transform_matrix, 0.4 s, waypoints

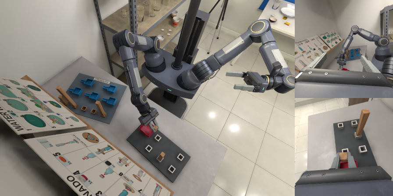R 507 138 125, 14 64 -76, 98 -22 -1, 20. L 233 350 474, 44 -89 -7, -84 -39 -39, 110. Base. Camera 823 249 1021, -45 -26 -86, -56 83 4
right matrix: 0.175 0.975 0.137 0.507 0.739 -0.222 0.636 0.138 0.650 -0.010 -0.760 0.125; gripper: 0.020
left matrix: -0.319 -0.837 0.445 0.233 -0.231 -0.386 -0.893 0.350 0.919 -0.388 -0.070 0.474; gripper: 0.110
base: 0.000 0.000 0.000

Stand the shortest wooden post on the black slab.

right matrix: 0.108 0.991 0.084 0.520 0.747 -0.136 0.651 0.179 0.656 -0.008 -0.754 0.097; gripper: 0.000
left matrix: -0.320 -0.836 0.445 0.233 -0.232 -0.386 -0.893 0.350 0.919 -0.389 -0.070 0.474
base: 0.001 0.000 0.000
